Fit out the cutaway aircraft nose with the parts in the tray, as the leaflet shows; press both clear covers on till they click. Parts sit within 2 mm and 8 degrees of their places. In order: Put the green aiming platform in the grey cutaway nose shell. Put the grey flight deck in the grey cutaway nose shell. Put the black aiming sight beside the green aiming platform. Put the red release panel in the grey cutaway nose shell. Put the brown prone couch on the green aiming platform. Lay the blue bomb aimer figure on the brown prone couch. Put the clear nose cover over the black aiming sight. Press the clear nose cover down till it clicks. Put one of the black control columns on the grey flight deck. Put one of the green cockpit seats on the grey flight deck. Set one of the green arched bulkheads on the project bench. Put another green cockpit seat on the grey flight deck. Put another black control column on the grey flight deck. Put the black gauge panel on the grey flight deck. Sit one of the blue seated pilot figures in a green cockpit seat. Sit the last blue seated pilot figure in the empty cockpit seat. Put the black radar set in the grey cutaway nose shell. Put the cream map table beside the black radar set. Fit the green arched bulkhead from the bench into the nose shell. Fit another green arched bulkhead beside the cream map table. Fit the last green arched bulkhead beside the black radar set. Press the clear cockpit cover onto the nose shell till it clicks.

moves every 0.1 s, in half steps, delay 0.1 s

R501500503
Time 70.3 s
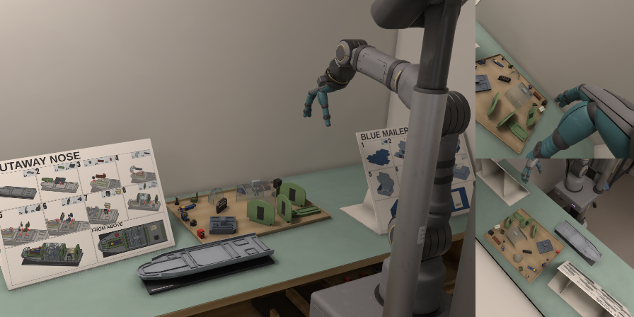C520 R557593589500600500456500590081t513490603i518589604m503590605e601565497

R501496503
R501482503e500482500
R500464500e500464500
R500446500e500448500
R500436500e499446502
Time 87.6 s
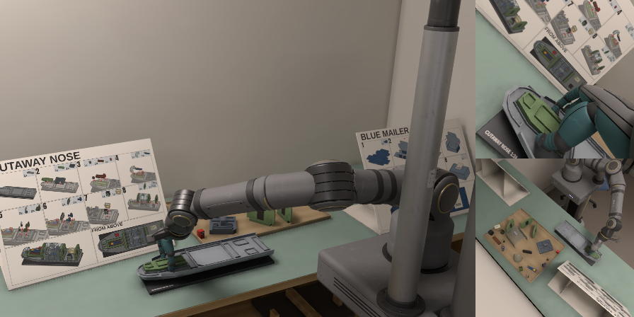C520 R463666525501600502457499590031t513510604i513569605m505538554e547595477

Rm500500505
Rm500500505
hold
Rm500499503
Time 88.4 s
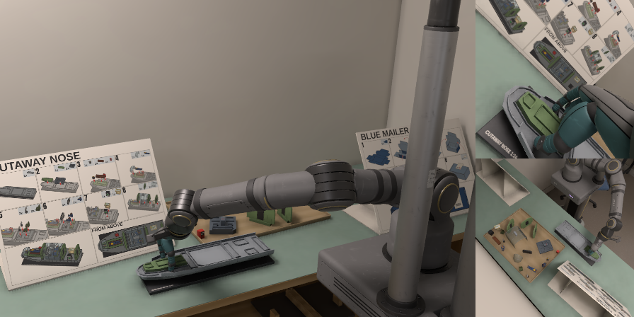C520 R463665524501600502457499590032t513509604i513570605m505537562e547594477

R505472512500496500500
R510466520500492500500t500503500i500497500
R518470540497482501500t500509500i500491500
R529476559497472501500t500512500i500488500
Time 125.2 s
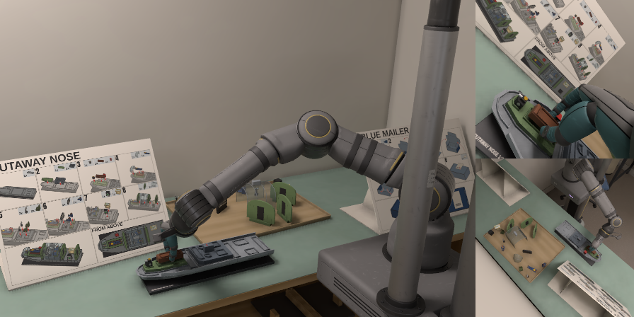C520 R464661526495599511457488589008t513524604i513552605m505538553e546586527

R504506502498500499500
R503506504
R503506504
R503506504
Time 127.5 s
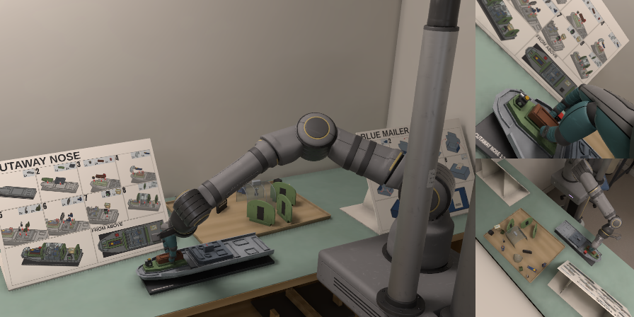C520 R464662526496599510457489590008t513524604i513551605m505538553e546587528

R503506504
hold
hold
hold
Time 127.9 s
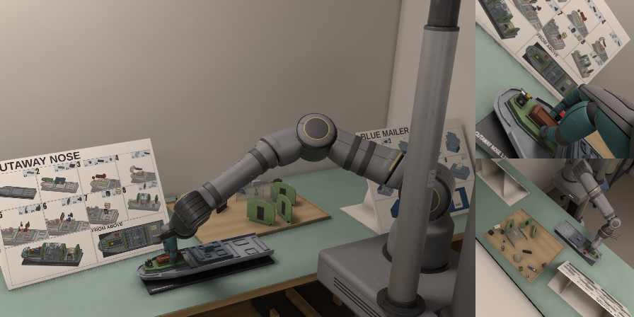C520 R464663526496599510457490590008t513524604i513551605m505538553e546587528

Rt500506499i501495499
Rt500499500i500499500
Ri500501500
Rt500498500i500501500
Rt500498500i500502500
Rt500497500i500503500
Rt500494500i500507500m500499503
Rt500493500m500498504
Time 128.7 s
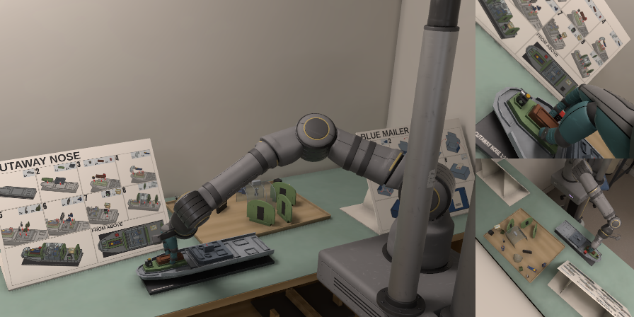C520 R464663526496599510457490590014t513520604i513556606m505537553e546588528

Rm500498506
Rt500494500m500500505
Rt500498500m500501505
R502496501t500501500
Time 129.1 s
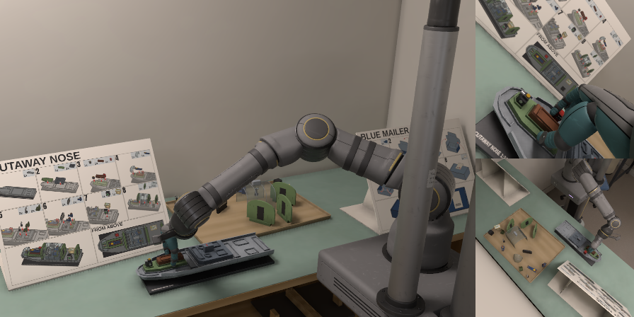C520 R464663526496599510457490590021t513514604i513560606m505536561e546588528

Rt500503500m500500502
Rm500500501
R502492501t500503500
R502486501
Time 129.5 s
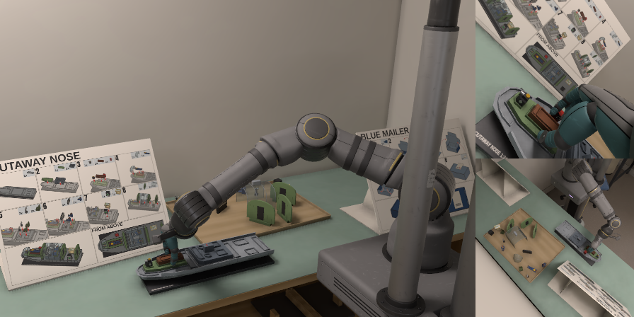C520 R464663526496599510457490590019t513517604i513560606m505536562e546587528

R502474501
R501460503
R501454503
R502460501
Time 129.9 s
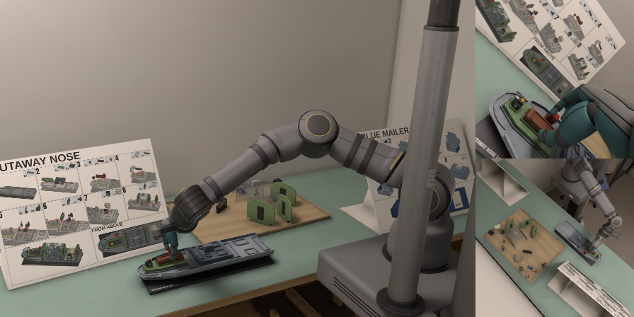C520 R464657526496599510457489590017t513519604i513560606m505536562e548585529

R502474501
hold
hold
hold
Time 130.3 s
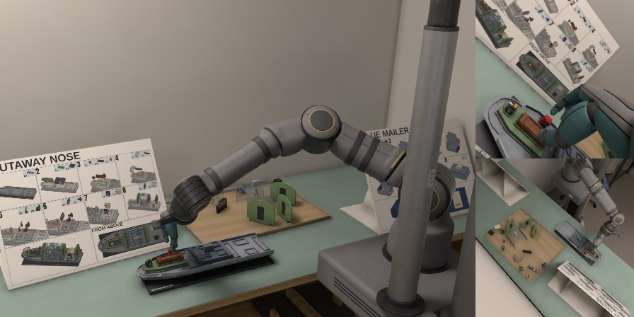C520 R464654526496599510457489590017t513519604i513560606m505536562e548583529

R502498501 B500501500
B500508500
B500520500
B500536501
B500549501
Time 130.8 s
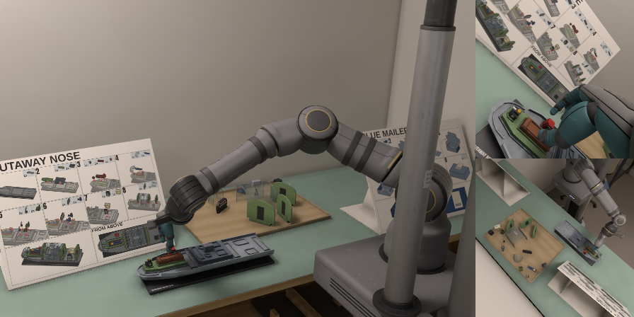C520 R456654522495599509457489590017t513519604i513560606m505536562e542583525

B499559501
B499564501
R500498500 B499565502
B500562502
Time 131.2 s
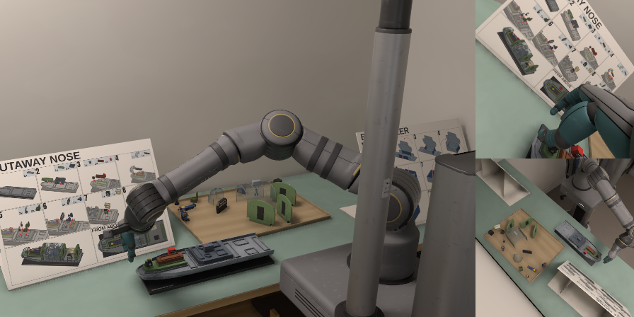C520 R433654509496599510456489589017t513519604i513560606m505536562e520583514

B500555501
B500544500
B500529500
B500514500
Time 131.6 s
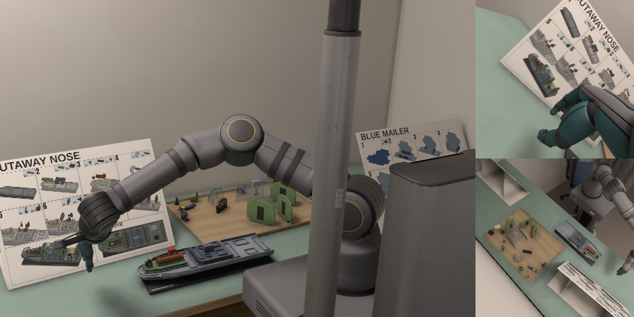C520 R419654502496599510456489589017t513519604i513560606m505536562e504583506

hold
hold
hold
hold
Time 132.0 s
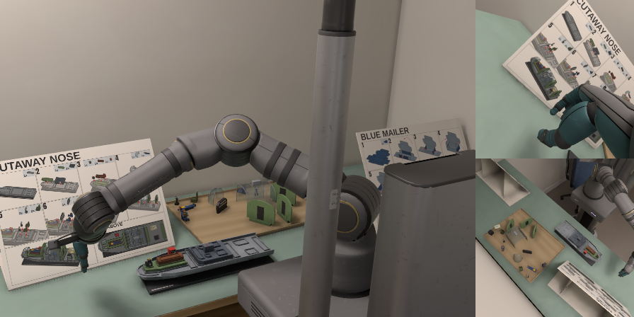C520 R419654502496599510456490589017t513519604i513560606m505536562e503583505

hold
hold
R501490503i500497499
R502478505t500501500i500496499
R506458514t500505499i500492498m500500499
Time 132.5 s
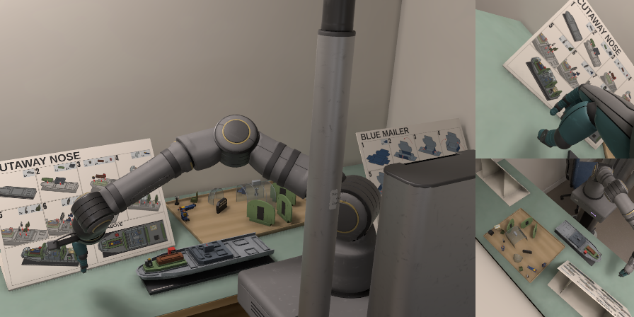C520 R419652502496599510456489589016t513519604i513558605m505536562e503582505

R513442527501498503500t500500501i500501500m500500501
R523424552502496505500t500503500i500498500m499500500
R532414574504494506500t500500501i500503501m500500501
R541410597505494507500t500503500i500498500
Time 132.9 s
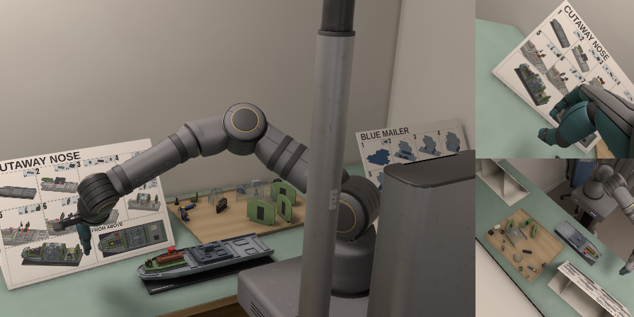C520 R423639511493599511454487588013t513521605i513557605m505536562e510574510

R548412611507494508500t499500500i500501500
R551418622510492507500
R553424627512492504500t500499500
R554432630513492500500
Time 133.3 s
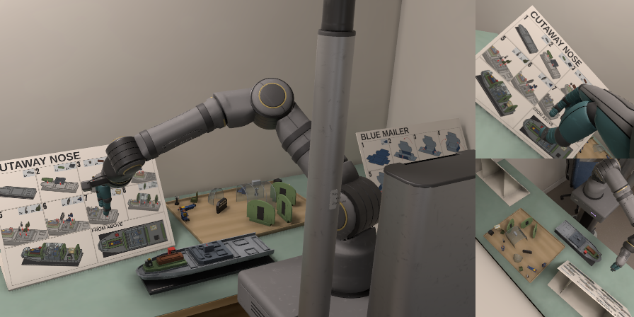C520 R431625532488598516451480585013t513521604i513557605m505536563e524563516

R556436631514494498500
R557440633516494495500e564476519
R556444635516494490500
R555450637516494486500
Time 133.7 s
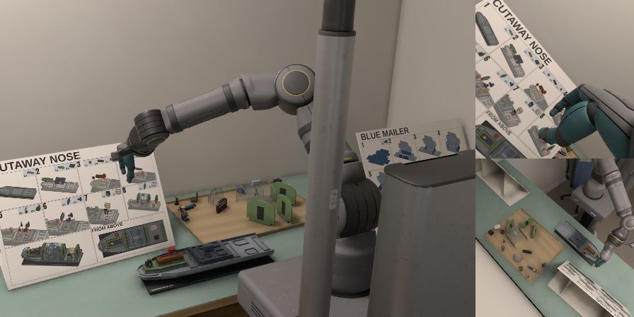C520 R439616552490597524448475581013t513521605i513557605m505536563e536558519

R554454639513496482500
R554458639512496477500
R555462641509496473500
R555468641506494470500
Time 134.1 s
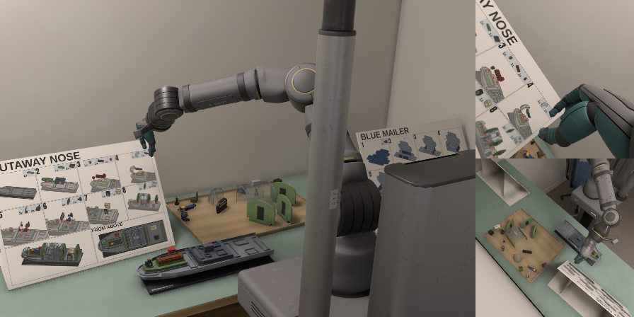C520 R450608579504595531441477578013t513521605i513557605m505536563e541560523

R554474643503494468500
R552484642498492468500
R552494638496492467500
R548510624495494470500
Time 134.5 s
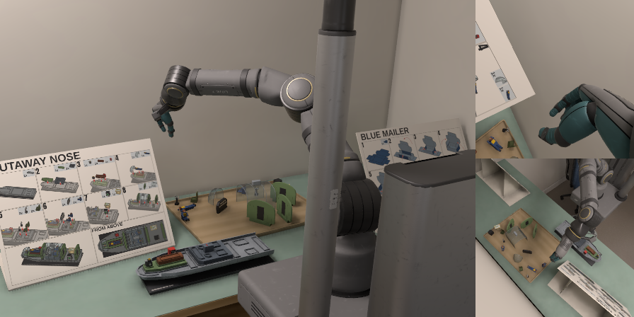C520 R459606603521593530435490575013t513521605i513557605m505536563e537569531

R541524605495494475500
R530538575496496482500
R521546548497498487500
R513558524
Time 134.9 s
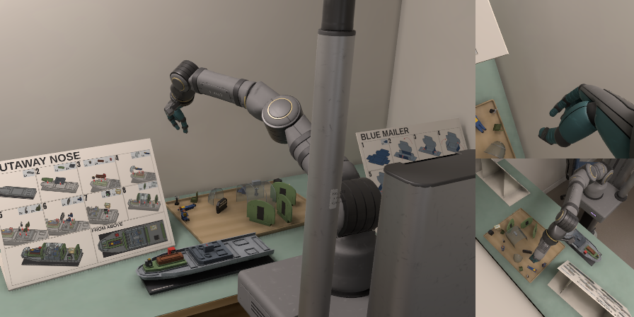C520 R464612616530591527433500574013t513521605i513557605m505536563e529581534

R505572512
R503596504
R500618500
R502638501
